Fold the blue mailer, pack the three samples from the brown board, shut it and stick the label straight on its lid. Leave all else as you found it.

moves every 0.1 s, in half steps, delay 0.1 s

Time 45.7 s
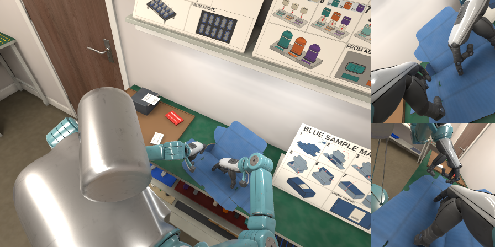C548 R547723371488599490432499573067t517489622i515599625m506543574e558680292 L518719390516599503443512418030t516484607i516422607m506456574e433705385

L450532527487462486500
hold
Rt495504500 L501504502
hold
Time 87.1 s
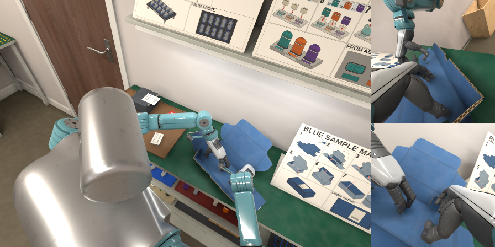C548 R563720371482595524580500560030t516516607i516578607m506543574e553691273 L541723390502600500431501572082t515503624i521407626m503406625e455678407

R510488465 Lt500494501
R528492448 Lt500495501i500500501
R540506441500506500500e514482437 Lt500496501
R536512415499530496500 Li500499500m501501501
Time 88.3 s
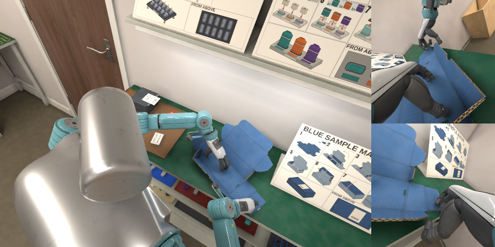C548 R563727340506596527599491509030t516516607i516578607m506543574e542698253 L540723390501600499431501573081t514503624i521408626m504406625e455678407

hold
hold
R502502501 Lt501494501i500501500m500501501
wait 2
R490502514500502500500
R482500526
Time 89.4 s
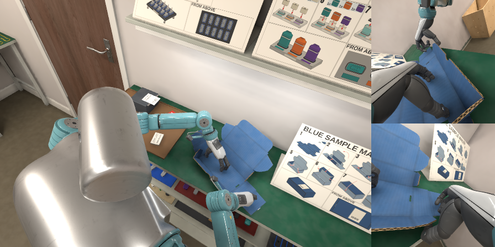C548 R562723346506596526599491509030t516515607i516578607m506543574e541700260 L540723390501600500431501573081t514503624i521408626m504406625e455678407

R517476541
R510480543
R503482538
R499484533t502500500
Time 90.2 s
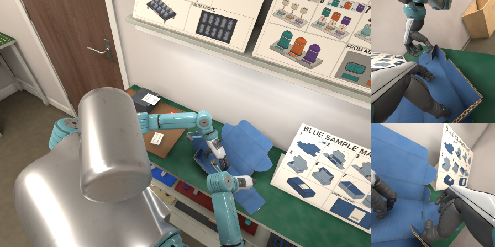C548 R561718359506596526599491509029t516516607i516578607m506543574e543699275 L540723390501600500431501573081t514503624i521408626m504406625e455678407

R503504497 Lt501494501
R532488484 Lt501493501i500501500
R534494470e520488468 Lt501492500
R521508463500498500500t499499500e515490455 Li500502500m500502500
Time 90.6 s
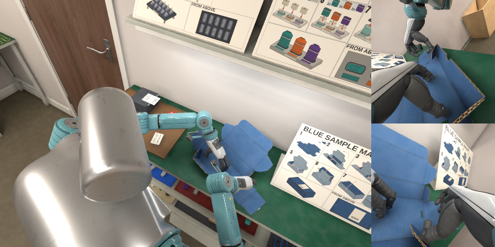C548 R563717357506596526599491509030t518515607i516578607m506543574e542700275 L540723390501600500431501573081t514503624i521408626m504406625e455678407

R513508470496484499500t498500500
R513502483493466496500 Lt501493501i500501500m500501500
R514500487492448491500 Lt501495501
R515500486490436491500 Li501500500
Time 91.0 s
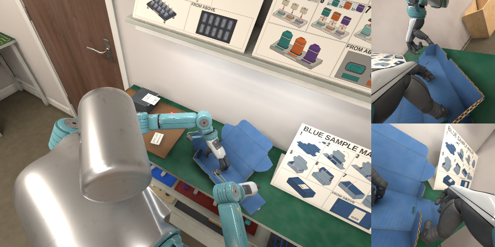C548 R566718351504597524596489526030t516515607i516578607m506543574e547696265 L540723390501600500431501573081t514503624i521407625m504406624e455678407

R511504483488430490500 Lt501496501i500499500m500500501
R509508482490428491500e541436431
R504514480490428491500e536432440 Lt501497501
R500518479490430491500e531436451
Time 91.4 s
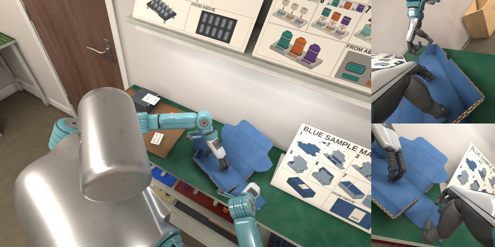C548 R567720347501598517570487570030t516515607i516578607m506543574e555686250 L540723390501600500431501573081t514503624i521407625m504406625e455678407

R495522480490430491500
R495526480490432491500
R496520484492446493500
R497514489495464496500
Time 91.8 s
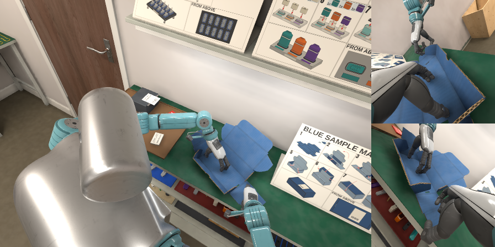C548 R566724342502599510527490596030t516515607i516578607m506543574e560674242 L540723389501600500431501573081t514503624i521408626m504406625e455678407

R497510495498482499500
hold
R501502502500500500500
hold
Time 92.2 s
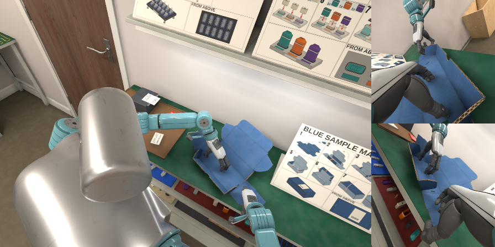C548 R565725341502600509515491598030t516515607i516578607m506543574e562671241 L540723389501600500431501573081t514503624i521408626m504406625e455678407

hold
R502506509
R504510516
R504512514
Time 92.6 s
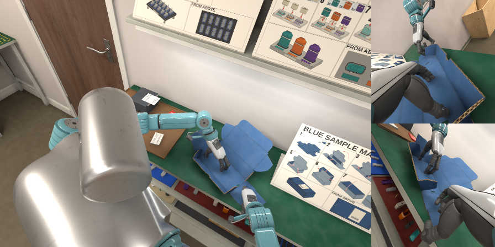C548 R565726342502600509516491598030t516515607i516578607m506543574e562671242 L540723389501600500431501573081t514503624i521408626m504406625e455678407

R506510508
R508506507
R512504510
R514504510
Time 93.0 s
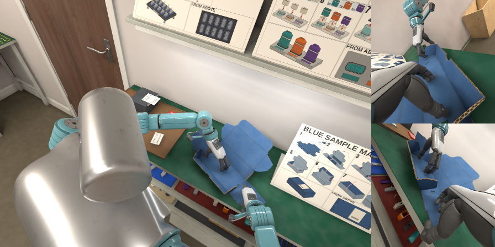C548 R567727344502600509516491598030t516515607i516578607m506543574e562673244 L540723389501600500431501573081t514503624i521408626m504406625e455678407

R514502510501500498500
R511496505507500490500
R508488502517500478500t498501500
R504476499527500464500t497502499
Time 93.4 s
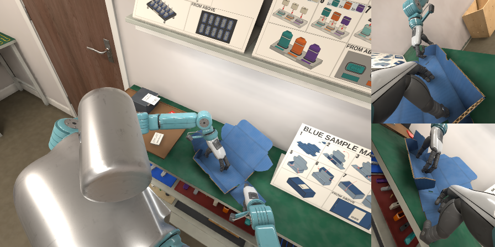C548 R568727345507599512515487598031t518514608i516578607m506543574e562673244 L540723390501600500431501573081t515503624i520407626m503406625e455678407

R501466498532500455500t496502499
R498454501532498455500
R494444505528498460500t496502499
R489446516516492473500t496502499
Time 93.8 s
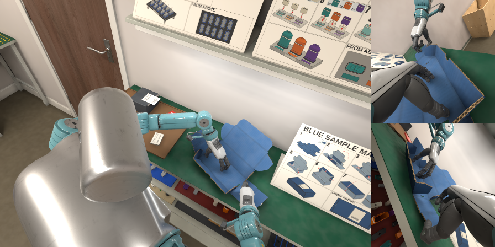C548 R569718345535588533507463593030t516515607i516578607m506543574e555676236 L540723390501600500431501572081t515503624i520407625m503406625e455678407

R477452529500484485500t500501500
R469454543492480491500t502499500
R468462545493484494500
R495496509500500500500
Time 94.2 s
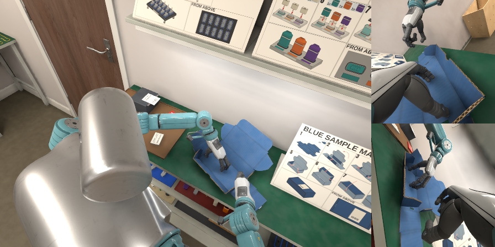C548 R564707352541583538493462592029t515516607i516578607m506543574e557676239 L540723390501600500431501572082t515503624i520407625m503406625e455678407

R525532466508516507500
R533548451512522510500
R521546458509524511500
R501532461495526526500
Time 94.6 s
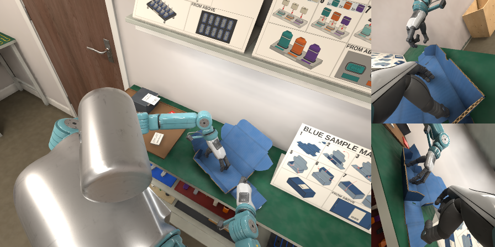C548 R567713346541583538504457590030t516516607i516578607m506543574e554678235 L540723390501600500431501572082t515503624i520407625m503406625e455678407

R488512461485528544500t499497503i499503503
R497480476496532563500t499492511i499508512e524462497
R511454497510538578500t499489515i499512517
R527448516518540582500t499485513i500516513
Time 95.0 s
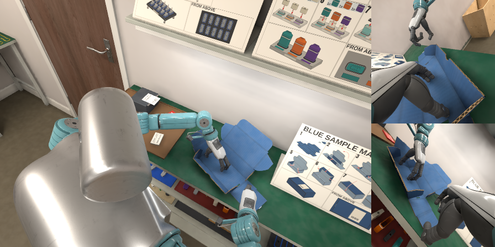C548 R565713340515594529539467586038t515511614i515584616m506543574e553675232 L540723390501600500431501572082t515503624i520407625m503406625e455678407

R535454529521540583500t498484507i501513506
R541470537521542583500t500484502i501511501
R543484540519540577500t502490500i500509499
R528494527513524548500t501494499
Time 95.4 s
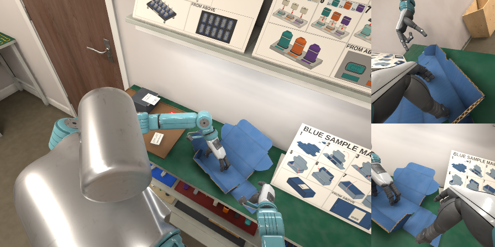C548 R571704346470584546576491565067t514491624i515602625m506543574e557673235 L540723390501600500431501572082t515503624i520407625m503406625e455678407

R512498510505510518500
Ri500501500
hold
hold
